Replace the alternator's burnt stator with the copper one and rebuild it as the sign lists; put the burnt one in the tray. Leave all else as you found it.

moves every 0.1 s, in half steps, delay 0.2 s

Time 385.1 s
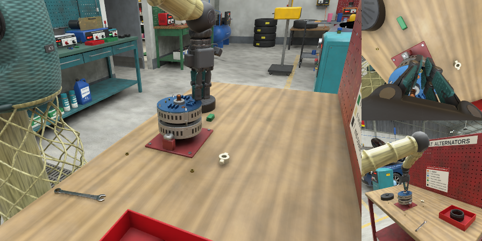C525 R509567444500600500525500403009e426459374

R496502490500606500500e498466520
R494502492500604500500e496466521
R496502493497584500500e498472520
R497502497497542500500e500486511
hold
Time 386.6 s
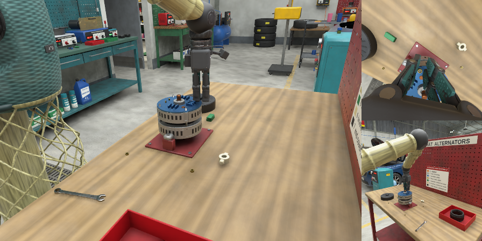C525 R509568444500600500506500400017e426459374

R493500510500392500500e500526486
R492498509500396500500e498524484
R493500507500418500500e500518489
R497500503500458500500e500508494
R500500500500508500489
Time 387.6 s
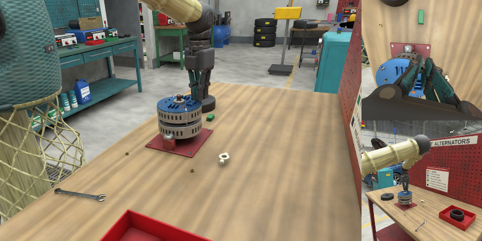C525 R508568445500600500570500428009e426463372

R501498490499610499500e497470517
R500498489500608500500e496468516
R497498489500608500500e496466518
R496498490499606499500e498466520
R494498492497600500500e496466521
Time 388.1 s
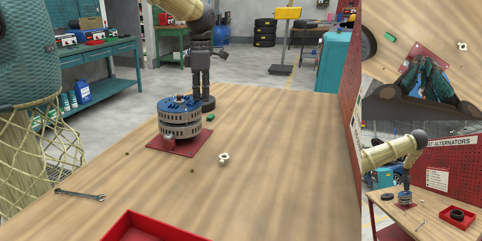C525 R509568443500600501476500403009e425456375

R496498496499566501500e497474517
R499496499500524500508
R503496503499472499500
R506498506499426501500e504526484
R504500510499400501500e505538477
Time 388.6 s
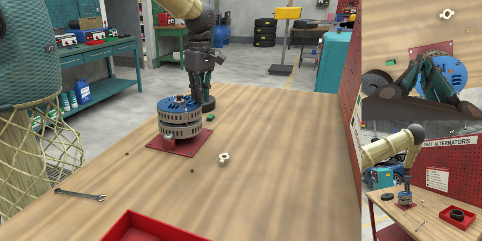C525 R508568441500600500421500439017e425450379

R504502510500394500500e504538479
R502500510500392500500e503532483
R499500513500390500500e503528486
R497500514500392500500e504526487
R497500511500392500500e503528486
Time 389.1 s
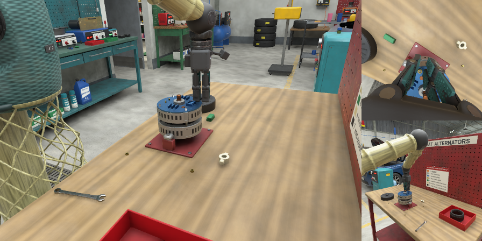C525 R509568443500600500492500400017e425457375

R494500509499392501500e500526486
R492500509500396500500e500526486
R492500509500410500500e498518487
R494500503500450500500e498510493
R500500500500496500489
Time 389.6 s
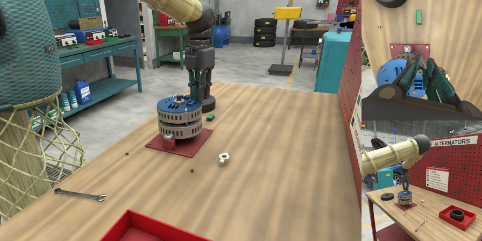C525 R508568446500600500580500440017e426464371

R504500499500548500500
R507498496500586500500e502484510
R507498493500604500500e500480511
R506498491499608499500e500474514
R504498490499608499500e499472516
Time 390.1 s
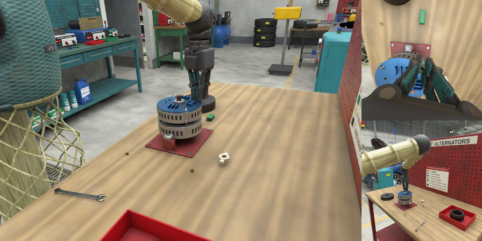C525 R508568445500600500565500424009e426463372

R501498490500608500500e497472514
R500498489500610500500e496470516
R497498489499608499500e496466518
R496498490499606499500e496466518
R494498492500602500500e498466520
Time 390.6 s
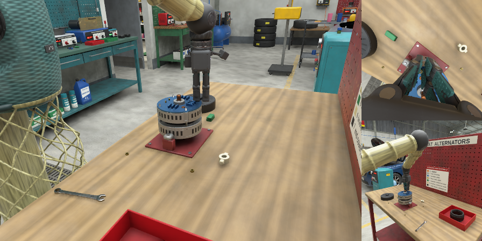C525 R509568443500600501480501402009e425457375

R494498494499576501500e497472517
R497498497497534500500
hold
hold
hold
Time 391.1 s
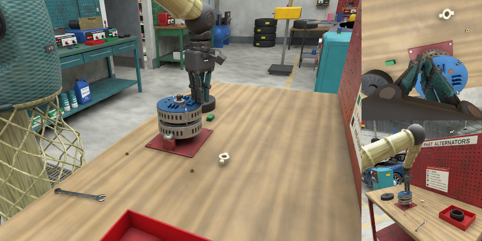C525 R507568441500600500419500442009e425450379

R504498504500458500508
R507498507500414500500e504530482
R507498510500396500500e504536479
R504500510500392500500e504536482
R500500511500390500500e504536482
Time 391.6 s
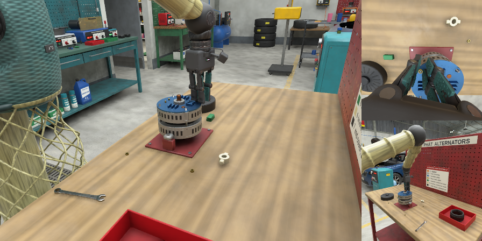C525 R508568442500600500440500420018e425452377

R499500513500392500500e504530484
R497500511499392501500e504528487
R495500511499392501500e501526487
R493500510500394500500e500524486
R492500509500396500500e498524484
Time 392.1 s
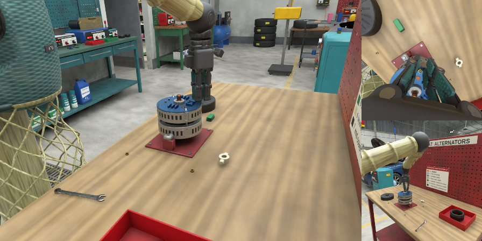C525 R509568444500600500536500407017e426461373

R492500506500418500500
R496500504500458500500
R503500500500508500489
R506500497500556500500e502490507
R507500496500590500500
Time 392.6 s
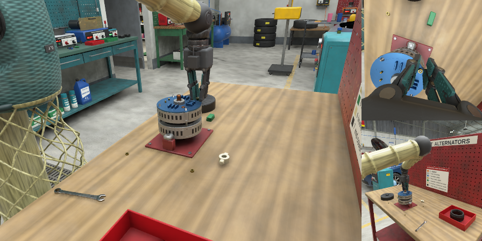C525 R507568446500600500591500458017e426465370

R507500493500604500500e500480511
R506498491500608500500e499476513
R504498490499610499500e499472516
R501498490499608499504e497470514
R498498490499608499500e496472513
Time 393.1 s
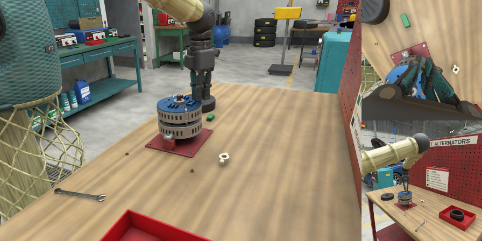C525 R509568444500600500536500407009e426461373

R497498489499608499500e496466518
R494498492500606500500e496464521
R493498493500600500500e496466521
R496498496499566501500e497478514
R499498499499524501510
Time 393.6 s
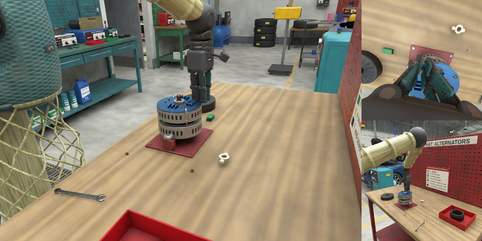C525 R508568441500600500433500426009e425451378

R503498503500472500508
R503498506500426500500e503522486
R503500508500402500500e505534480
R504500510500394500500e507538481
R503502511499392501500e504532484
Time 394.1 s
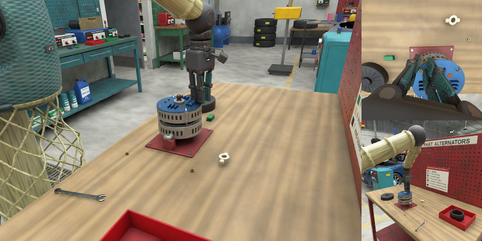C525 R508568442500600500445500417017e425454376

R502500513500390500500e504530487
R499498513500392500500e503528486
R496500510500392500500e501528484
R494500509500392500500e500524486
R492500509500396500500e498522487
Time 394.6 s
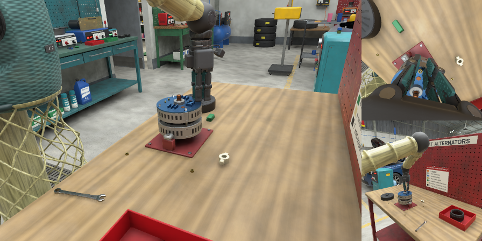C525 R508568445500600500541500409017e426462372

R490500507500410500500e497520486
R494500506500450500500
R500500500500496500489
R504500499500548500500
R507500496500586500500e502480513
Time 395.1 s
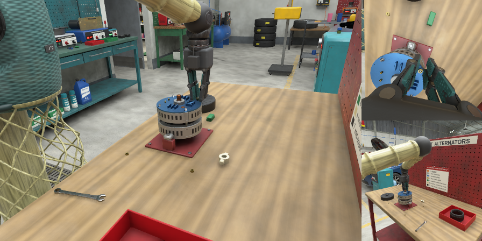C525 R507568446500600500591500458017e426466370

R508500494500604500500e500480511
R507498493499608499500e500480511
R504498490499608499500e499474513
R503498489499608499500e497470514
R500498489499608499500e496468516
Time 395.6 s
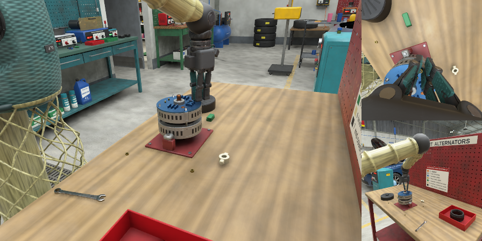C525 R508568444500600500539500408009e426462372

R498498490499610499500e495466517
R496498490499606499500e496466518
R494498492500602500500e496466518
R496498493500574500500e496474516
R499498499499534499500e499486510
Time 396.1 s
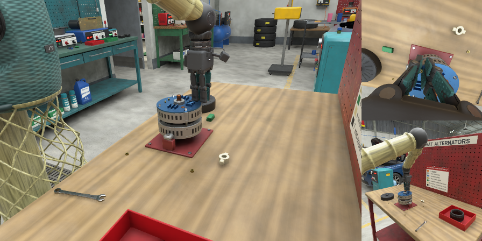C525 R508568441500600500436500424009e425452377

R500498500
R500498500500500500500
hold
hold
R504498504500458500510
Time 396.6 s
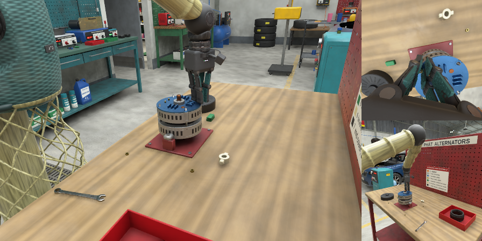C525 R507568441500600500419500442009e425450378

R507498507500414500508e504528484
R507498510500396500500e504536479
R504502510500392500500e504534482
R500500511500390500500e504530484
R499500513500392500500e503528486
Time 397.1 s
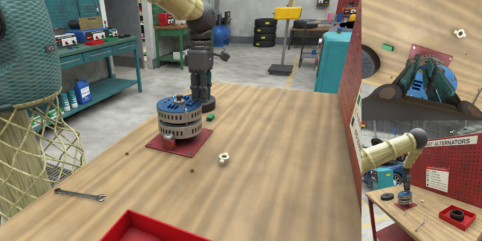C525 R509568442500600500476500403017e426457375

R499500513500390500500e503528486
R495502511500392500500e501526487
R493502510500394500500e500524486
R492500509500398500500e498526484
R493500504500416500500e497520486
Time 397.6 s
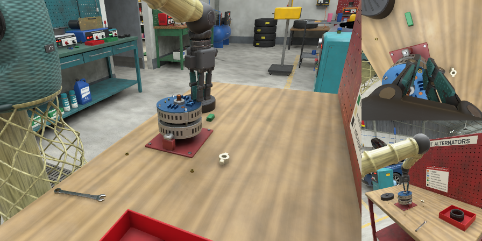C525 R508568445500600500569500428017e426464371

R496500501500458500500
R500500500500508500489
R504500499500556500500
R507500496499590499500e502482513
R508500494499604499500e502482513
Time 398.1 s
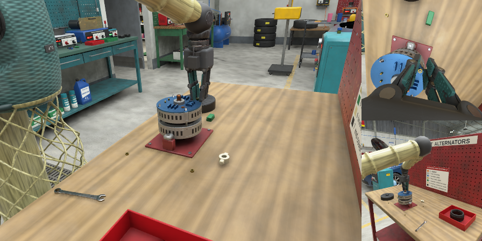C525 R507568446500600500586500449014e426466370

R506500491500610500500e500476514
R504500490500610500500e500474514
R503500489499610499504e497470514
R500500489499610499500e496468516
R498500490499608499500e496468516
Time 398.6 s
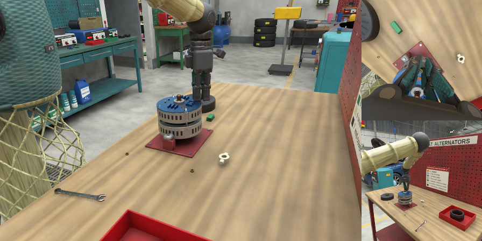C525 R509568443500600500496500400010e426459374

R496500490499606499500e496466518
R494500492500600500500e496466518
R496500496500566500500e496478513
R499500499500524500510
R503500503500472500507
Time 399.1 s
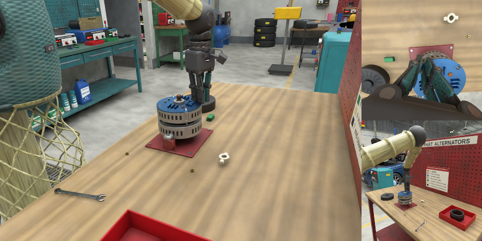C525 R508568441500600500420500440009e425451378

R504500507497426500500e504524487
R506500508499402499500e505532483
R504502510500394500500e504534482
R503500511500390500500e504532484
R500500514500390500500e504532484
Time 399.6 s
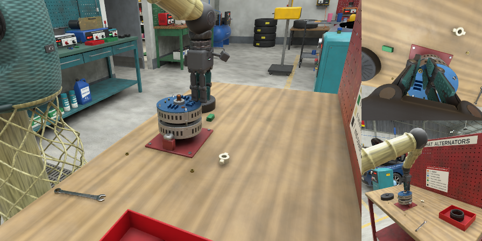C525 R509568442500600500472500404017e425457375

R499500513500390500500e503528486
R496502510500392500500e501524487
R494502509500394500500e501524487
R492502509500394500500e500524486
R492502506500410500500e497516489
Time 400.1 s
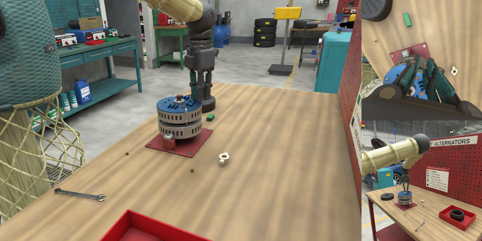C525 R508568445500600500567500425017e426464371

R494502503500450500500e498510493
R499502501500496500490
R504502499500548500500e502492507
R507500496499586499500e502482513
R507500493499604499500e502480513
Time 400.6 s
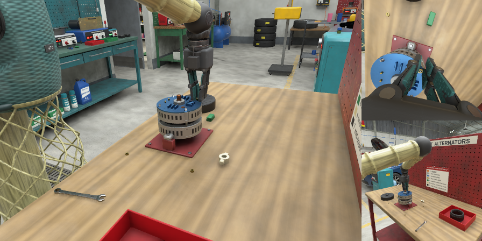C525 R507568446500600500584500446010e426466370

R506500491500610500500e500474514
R504500490500610500500e500474514
R501500490499608499500e499476513
R500500489499610499500e497472514
R498500490499610499500e496468516
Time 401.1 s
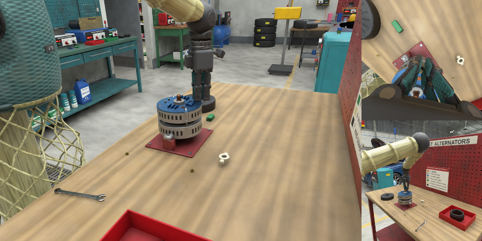C525 R509568443500600500500500400009e426460373

R496500490499606499500e496466518
R494500492500602500500e496466518
R494500494500576500500e497474517
R499500499500534500500e500488508
R500500500
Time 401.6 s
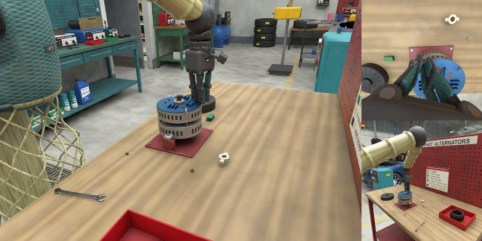C525 R508568441500600500421500439009e425452377

hold
hold
R504500504499458499508e503514494
R507500507499416499500
R506502508499398501500e505534483
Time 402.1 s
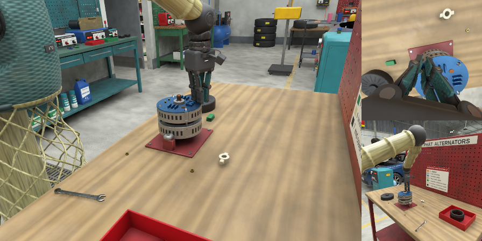C525 R508568441500600500426500432015e425452377

R504502510499394501500e505536483
R503502511500392500500e504532484
R499502513500390500500e503528486
R496502513500390500500e501528484
R495502511500392500500e500526486
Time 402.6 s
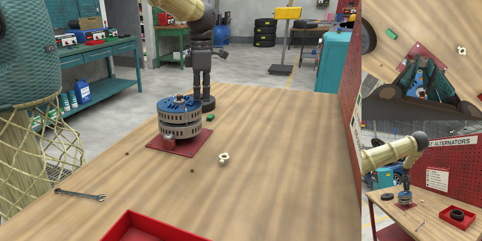C525 R509568444500600500506500400017e426459374

R494502509500392500500e500524486
R493502507500394500500e498520487
R492502506500416500500e498516490
R494502503500458500500e498510493
R500502500500508500489
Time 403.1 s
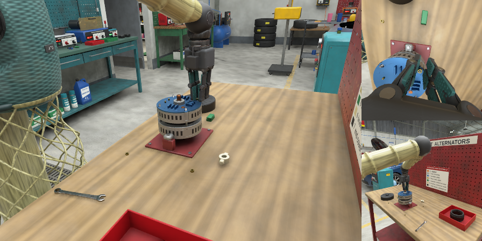C525 R507568446500600500589500455017e426466370

R506502497500558500500e502490507
R508502494499590499500
R507500493499604499500e502480513
R506500491500608500500e500480511
R504500490500610500500e499474513
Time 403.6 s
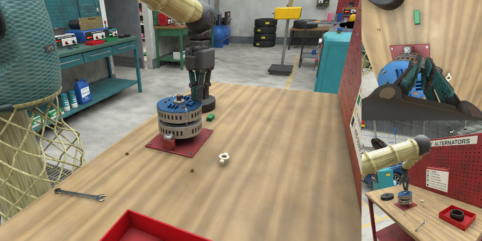C525 R508568445500600500563500422009e426464371

R501500490499610499500e497470514
R498500490499610499500e497472514
R497500489499608499500e496468516
R496500490499606499500e496466518
R494500492500600500500e496468518
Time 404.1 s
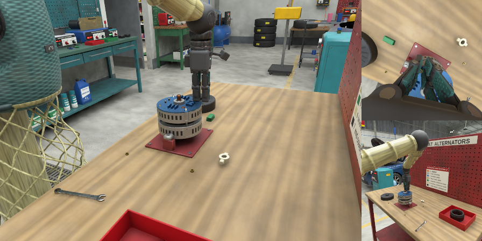C525 R508568442500600500457500410009e425456375

R496500496500566500500e497480511
R499500499500524500510
R503500503500472500508
R506500506500428500500e504522490
R506502508499402499500e505534483
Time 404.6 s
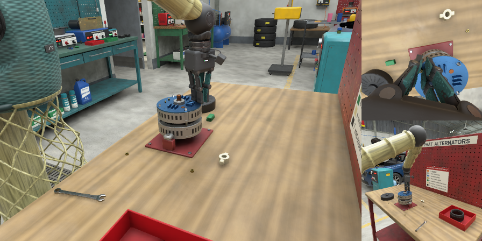C525 R508568441500600500425500434019e425452377

R504502510499394499500e505534483
R503502511500390500500e505532486
R500502511499390501500e505530489
R499502513500390500500e503526489
R495502511500392500500e501526487
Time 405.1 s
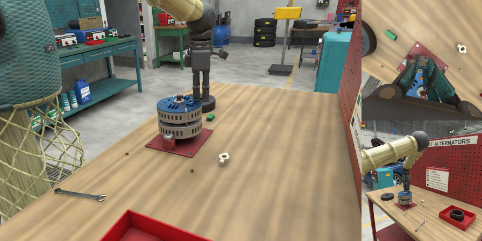C525 R509568444500600500512500401017e426461373

R493502510500394500500e500526486
R492502509500394500500e500526486
R493502507500410500500e498520487
R494502503500450500500
R500502500500496500489
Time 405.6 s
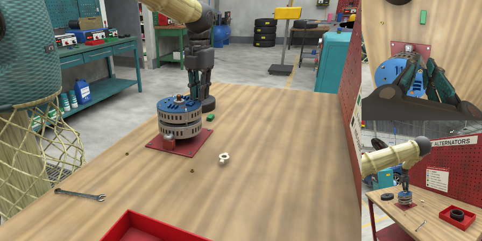C525 R507568446500600500588500452017e426467369

R504502496500548500500
R508502494499586499500e502480513
R507502493499604499500e502480513
R506502491500610500500e500480511
R504502490499610499500e499474513
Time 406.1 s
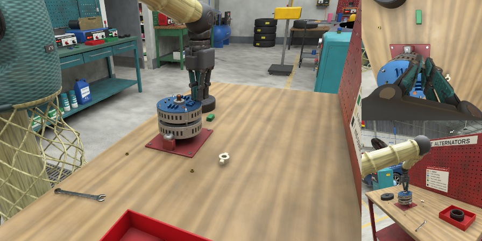C525 R508568445500600500566500425009e426465371

R501502490499608499500e497472514
R500502489499610499500e497470514
R497502489499610499500e496468516
R496502490500608500500e496468516
R494502492500602500500e496468518
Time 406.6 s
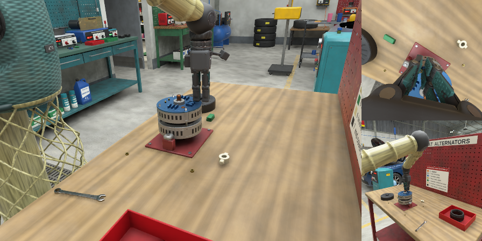C525 R509568442500600500470500405009e426459374

R494502494499574499500e497476514
R497502497499536499500
R500502500
R500502500500500500500
hold
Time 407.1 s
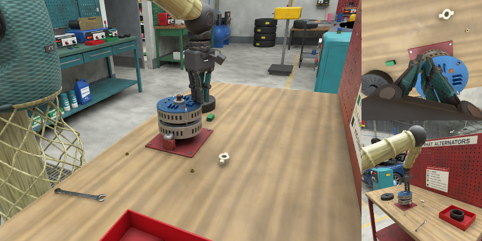C525 R507568441500600500419500442009e425452377

hold
R504502504500458500510
R506502508500414500508e505528486
R507502510500394500500e505534483
R506504508500392500500e504532484
R503502511500390500500e504532484
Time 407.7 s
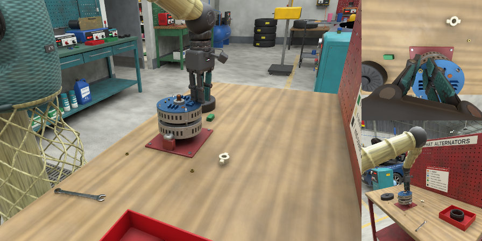C525 R508568442499600500448500415017e425456375

R502502513500390500500e504534484
R499502513500392500500e501530484
R495504511500392500500e500524486
R492504509500394500500e498520487
R492504506500396500500e497522486
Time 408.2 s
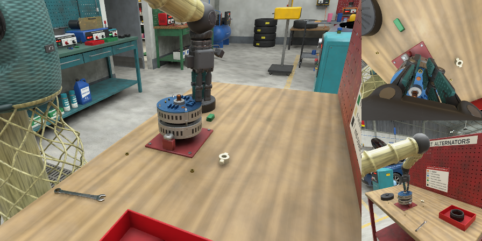C525 R509568445500600500545500411017e426464371

R493504504500416500500e497516489
R496504501500458500500e500510494
R500504500499506499489
R506504497499556499500e502490507
R507504496499590499500
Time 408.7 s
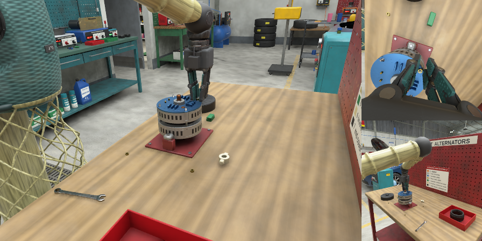C525 R507568446500600500591500458017e426467369

R507502493500606500500e500480511
R506502491500610500500e499480510
R504502490499612499500e499476513
R501502490499610499500e499470516
R500502489499610499500e497470514
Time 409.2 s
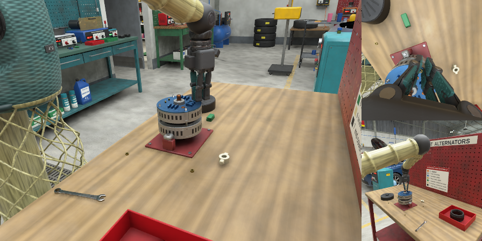C525 R509568444499600500527500404009e426462372

R498502490499610499500e497472514
R496502490499606499500e496470516
R494502492500600500500e496466518
R496502496500566500500e497476514
R499502499499524499510
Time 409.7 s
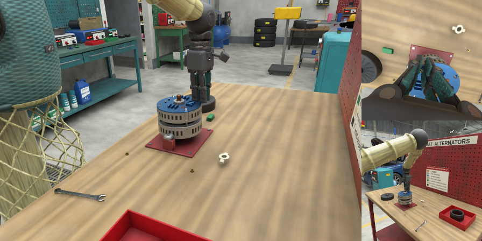C525 R508568441500600500433500426009e425453376

R503502503500472500508
R506502506500426500500e504524487
R506502508500402500500e507536481
R504504510500392500500e505536483
R504504510500392500500e505534486
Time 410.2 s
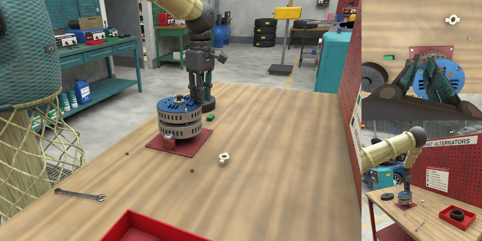C525 R508568442500600500437500423019e425454376

R503502511499390499500e504530487
R499502513501390499500e503528486
R495504511500392500500e500526486
R493504510500392500500e500526486
R492504509500394500500e498522487
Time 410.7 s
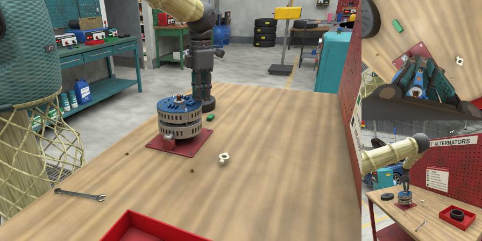C525 R509568445500600500541500409017e426464371

R492504506500410500500e498516490
R496504501500448500500e498510493
R499504499500496500489
R504504496499548499500e500494503
R508504494499586499500
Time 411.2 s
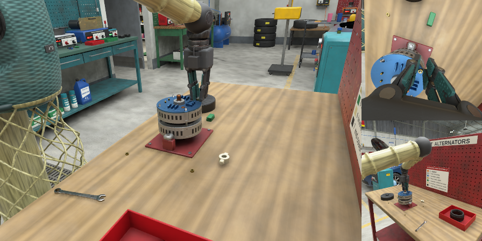C525 R507568446500600500591500458017e426467369

R507502493500604500500e502480513
R506502491500610500500e500478511
R504502490499610499500e499476513
R503502489499610499500e497472514
R500502489499612499500e497470514
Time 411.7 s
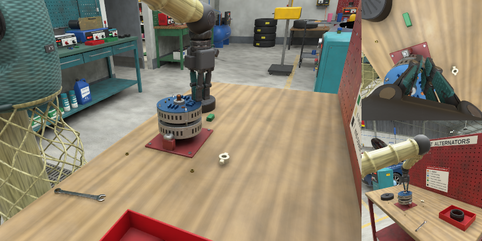C525 R509568444500600500531500405009e426462372

R498502490499612499500e496466516
R496502490499608499500e496468516
R494502492500604500500e496470516
R494502494500576500500e497476514
R499502499499534499500e500488508
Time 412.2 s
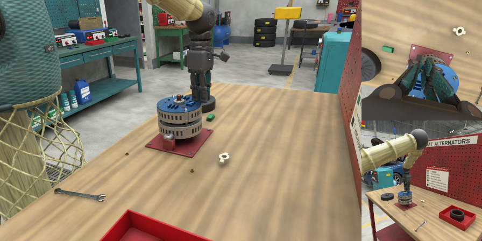C525 R508568441500600500436500424009e425454376

R500502500
R500502500500500500500
hold
hold
R504502504500458500510
R507502507500416500508e505526489
